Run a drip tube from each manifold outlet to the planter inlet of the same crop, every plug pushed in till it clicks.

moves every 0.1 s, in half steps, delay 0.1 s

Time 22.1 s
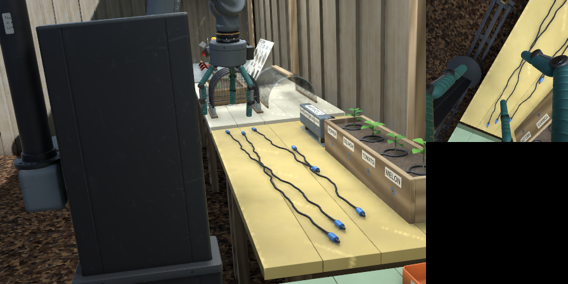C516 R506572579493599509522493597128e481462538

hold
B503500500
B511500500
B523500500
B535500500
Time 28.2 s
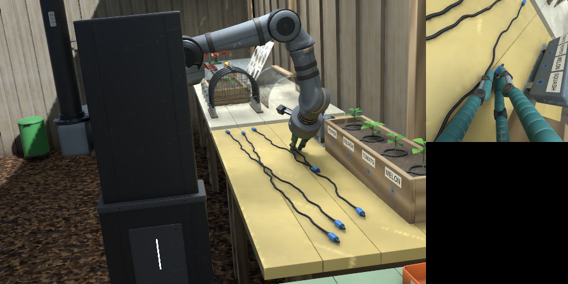C516 R564623647491569572493428569017e549517594

R502508504
hold
R501504506
R501502506
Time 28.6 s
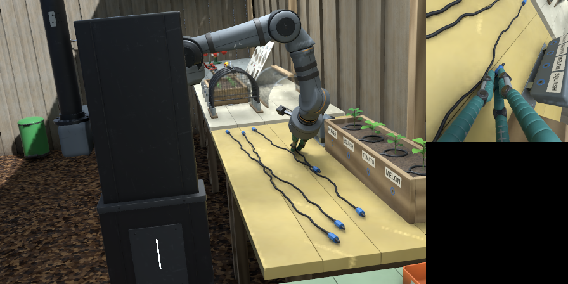C516 R564624647492569572492428569010e549517594

hold
R501500503
hold
hold
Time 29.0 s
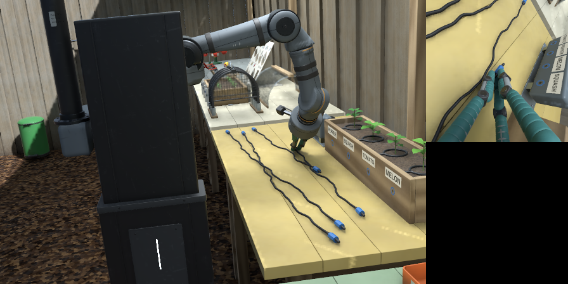C516 R564624648492569572492428569009e549517595

hold
hold
hold
R500476500494504501500
R500452500489512502500
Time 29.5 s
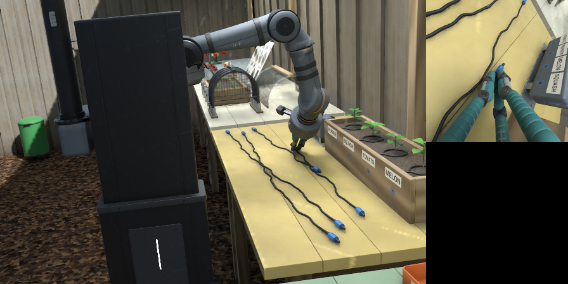C516 R564622648493570571493429570008e548515595

R499444504483518500500
R500448507480522501500
R501464513479526503500
R500480514482528502500
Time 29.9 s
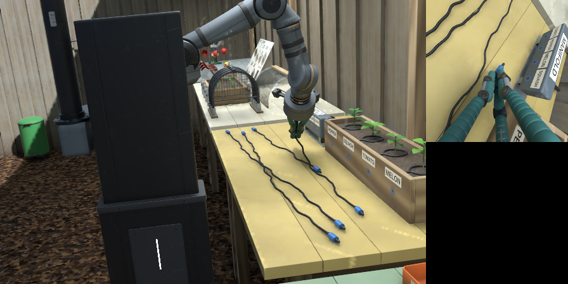C516 R564611649503580560507439579008e538498603

R500486514483532500500
R500486514486532500500
R500486514487532498500
R501488513489534498500
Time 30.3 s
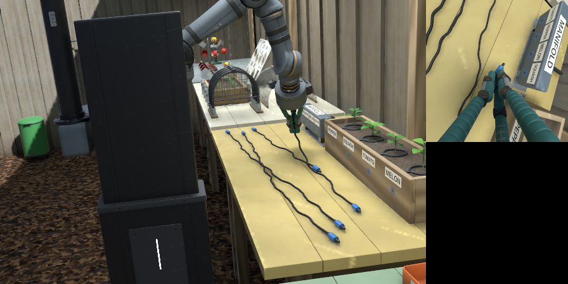C516 R564608652516586549526448582008e527491611

R500490514492536497500
R500492514493534496500
R500494514493534496500
R501496513495536497500
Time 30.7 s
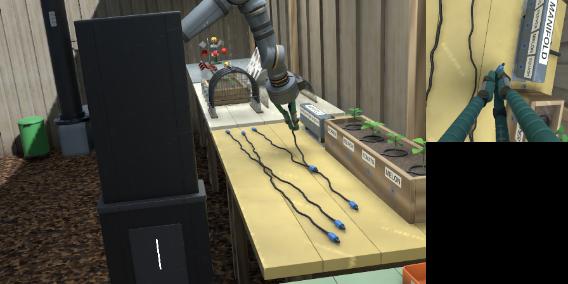C516 R564606655530587538546452574008e516489619

R501498513496536495500
R500498514500534493500
R500500514500536493500
R500502514500536493500
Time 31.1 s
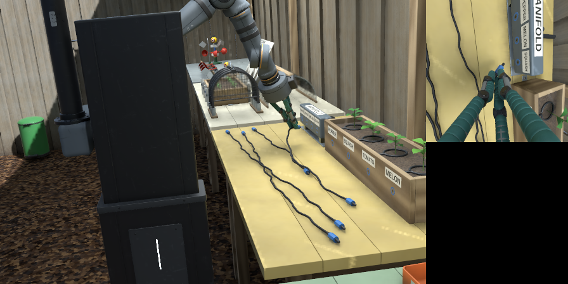C516 R564606658542587528563450560008e503493626

R502506516503534492500
R500506514504534491500
R501506513505534489500
R501504513508534488500
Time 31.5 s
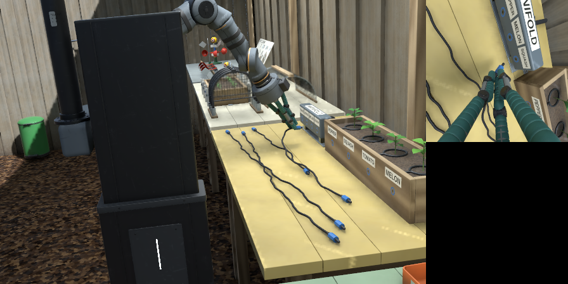C516 R564608661552583518573445541008e487506628

R505506513508534488500
R511510512509534487500e454584500
R517514511509532487500e466582504
R519516508509528487500
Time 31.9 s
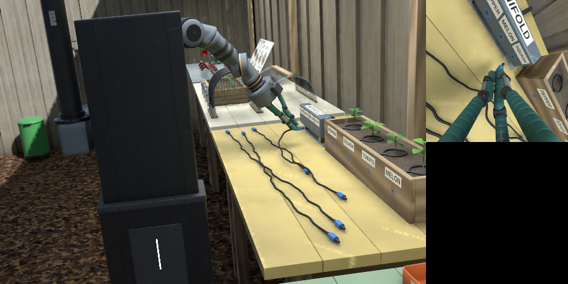C516 R566610663562578509576438517008e478522628

R523518506507522490500
R523514506506514494500
R516510501504508498500
R504504501501502498500
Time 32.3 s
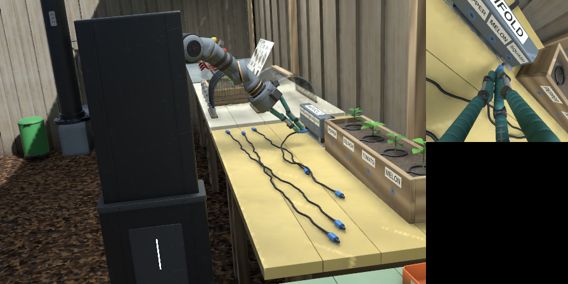C516 R570613664566575505575434505008e478530631

hold
hold
hold
R489492498500490500500
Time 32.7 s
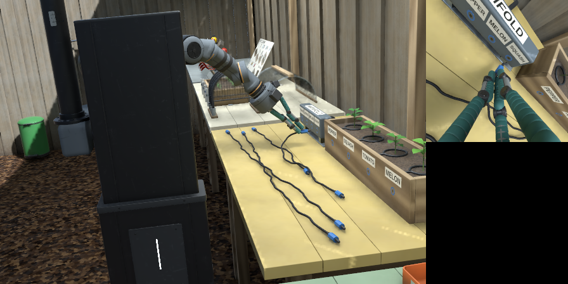C516 R570613664567575505574433506008e478531631

R479484498500480500500
R477482494501474503500
R484488492499470504500
R493494488497466505500
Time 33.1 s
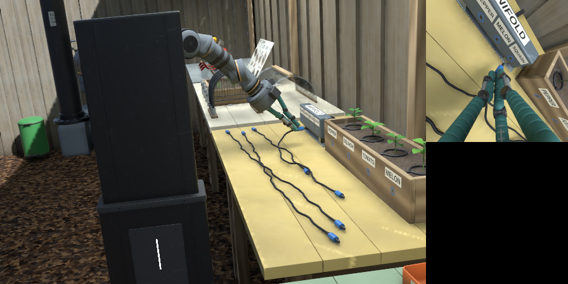C516 R566610663564575517573434519008e476523624

R497496486496464507500
R500496486497464508500
R500498486497464508500
R501498484497464508500
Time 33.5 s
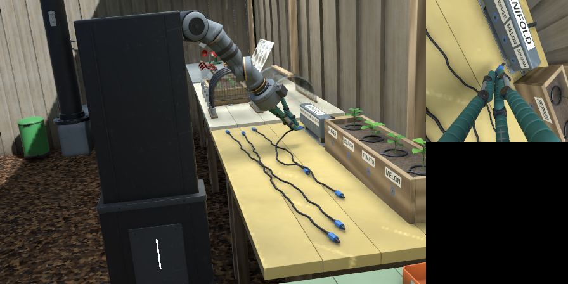C516 R565609660554578531567438540008e487509621

R498498484497464508500
R498502484498462506500
R498504484501462506500
R500504483502462504500
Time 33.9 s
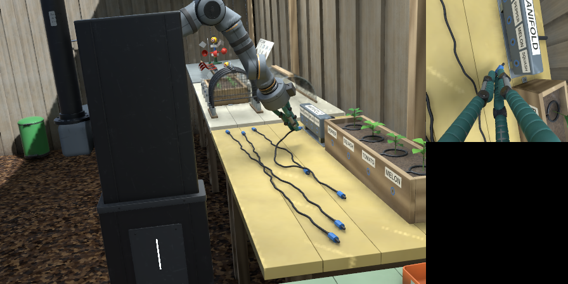C516 R565609657541580543556440558008e501501617

R500504483503462502500
R500506483504464501500
R500508483504464501500
R501510484506464499500e559514465
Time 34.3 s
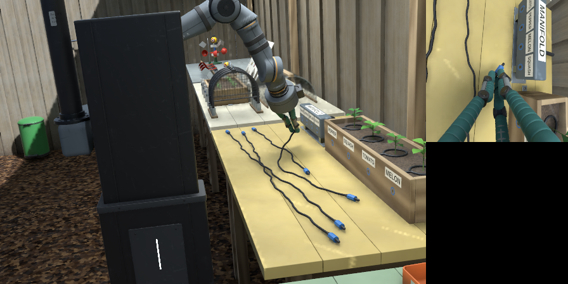C516 R564610653528579555538439570008e512502610

R501512484508464498500
R500512483511464498500
R498512484509466497500
R498512484509466497500
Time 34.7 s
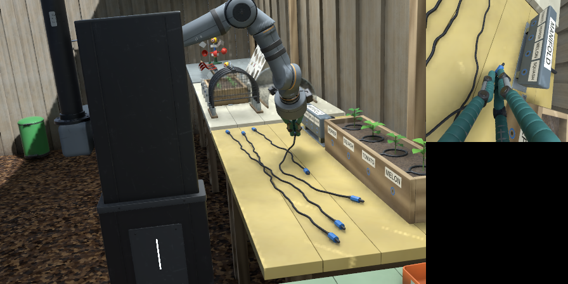C516 R564612650513575565517434573008e523507603

R498514484509466497500
R500524486509466497500
R499534487507470497500
R497542493504478498500
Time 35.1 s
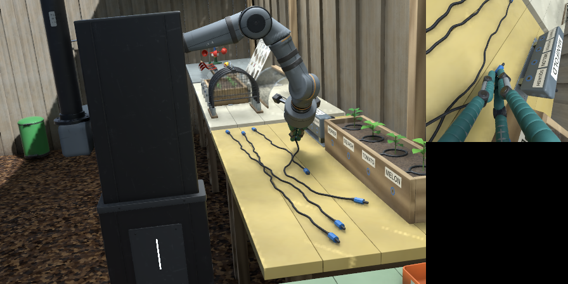C516 R564617647497570571498429570008e533516597

R498542499501484498500
R500526500
hold
R500500500
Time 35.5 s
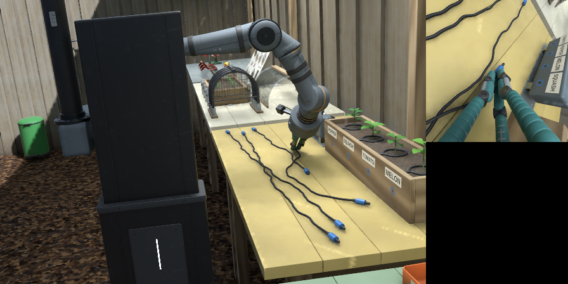C516 R564623647492570571492428569008e536522597

hold
R500500500500500500522
hold
hold
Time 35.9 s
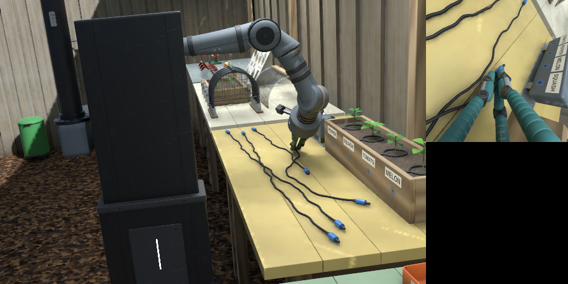C516 R563623647492570571492428569014e536522597

hold
hold
hold
R501500498
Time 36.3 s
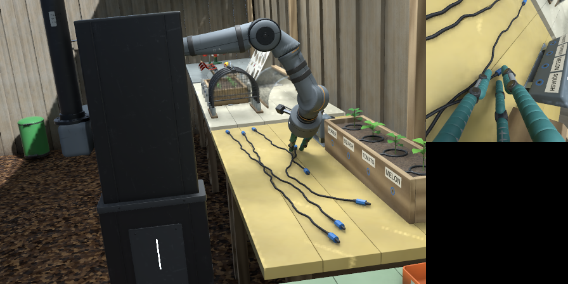C516 R563623647492570571492428569029e536522597

R503486485
R505470472
R503464466
R502470472
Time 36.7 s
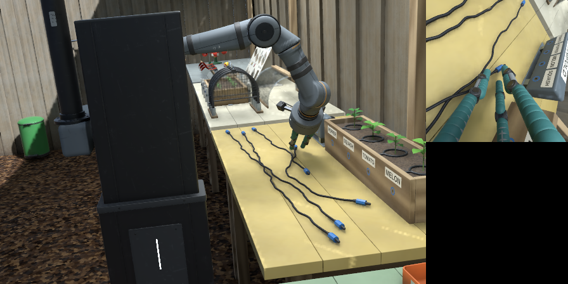C516 R564618642493570571492428569030e536518594

R501484484
hold
hold
R497502505502508501488
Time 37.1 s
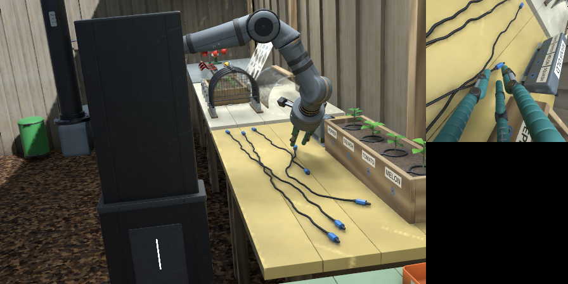C516 R564615640493570571492428569030e536516592

R496502509502520501500
R492504512500528500500
R490504515500532500500
R494508523500532500500
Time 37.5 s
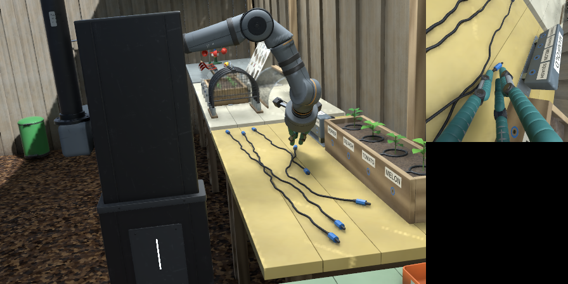C516 R563616642506569572506428569018e529514594

R497514529500528500500
R499526526500516500500
R504534519
R505528511
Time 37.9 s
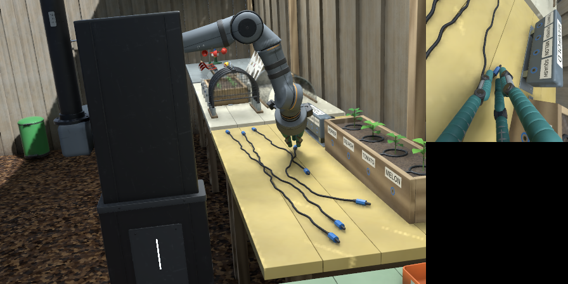C516 R563622648515569571515428567018e525518598

R502518504
R498510499
R498506499
hold
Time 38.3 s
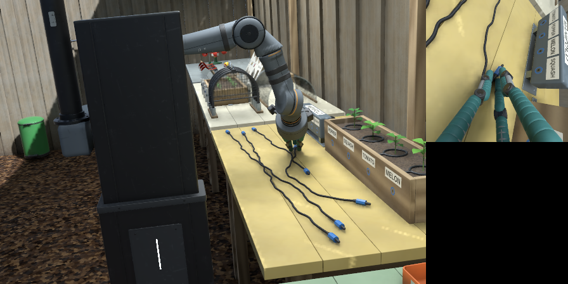C516 R563624648516569571515427567018e526520598

hold
R500508500497500501482
R499506502
R501506503
R504504505
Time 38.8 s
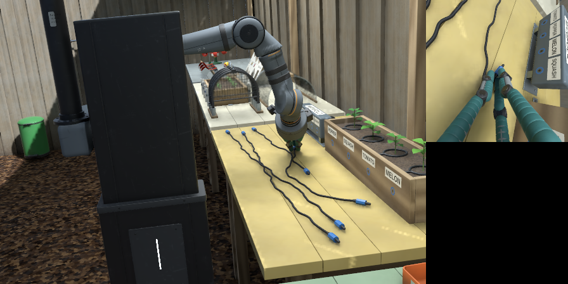C516 R563624649515569570515428568012e525520599

hold
R501498503
R500476500496504499500
R499452497492510502500
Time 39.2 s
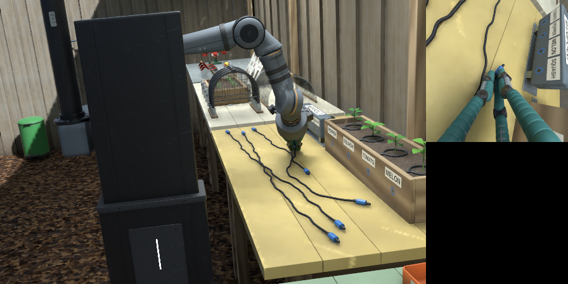C516 R563622649517570569516429568010e524518600

R499442502485516504500
R501444510482524505500
R502458518481530504500
R501474520483532503500
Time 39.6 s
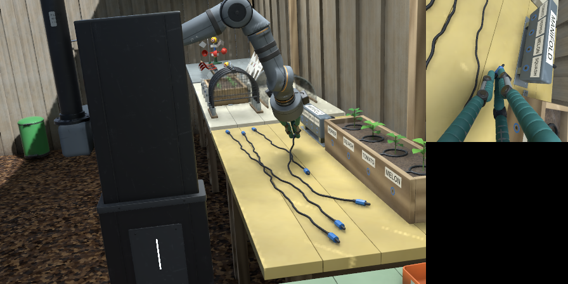C516 R563611650525579556530438573010e515502607

R502480518486534503500
R502482516488536499500
R503486517491536499500
R502488518493536496500
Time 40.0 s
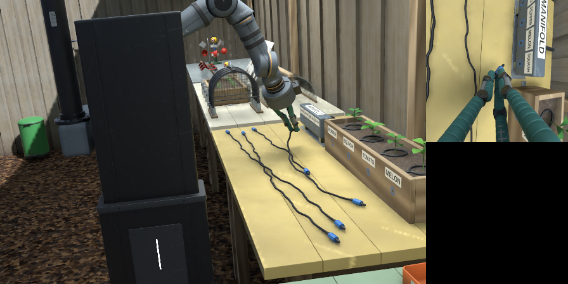C516 R564607654537583541550445567010e504497617

R502494518496536495500
R500498517499538494500
R502502516502538494500
R502504516503536492500
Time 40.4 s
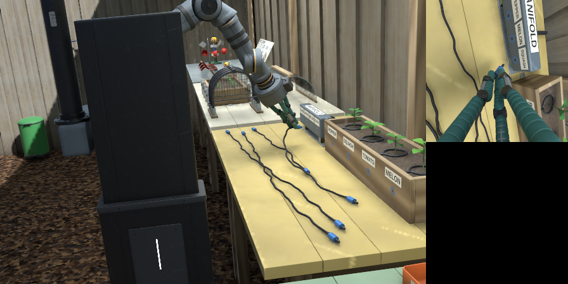C516 R564606658549582528565444551010e492501623

R503506517504536491500
R503508517505536489500
R503510517508536488500
R507512514510534485500
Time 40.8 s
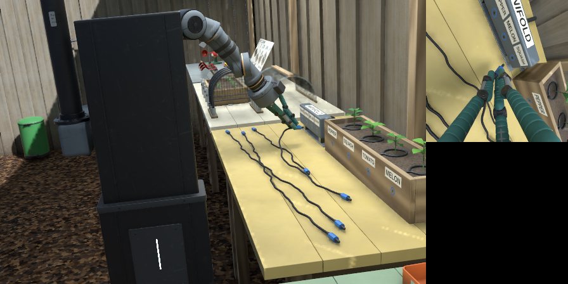C516 R565608661560578517572438530010e479516625

R515516513510532485500
R521520512511528488500
R525520510509522489500
R525518505507516490500
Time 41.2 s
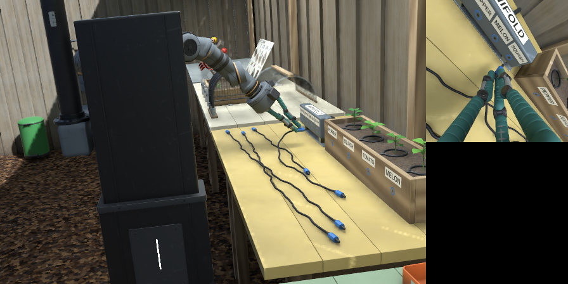C516 R569612663570571508571430510010e475531627

R515510503503508495500
hold
hold
hold
R509500501501500498500
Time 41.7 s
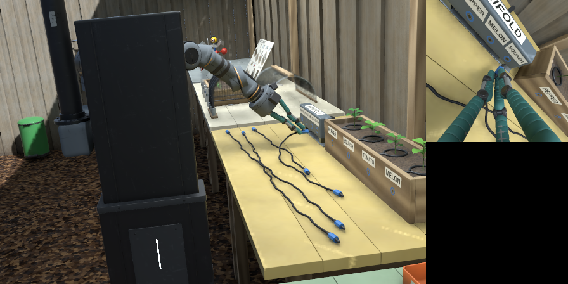C516 R571614664571570506569428506010e475535628

R521502502e507514500
R522502503501500498500
R521500502
R518500502
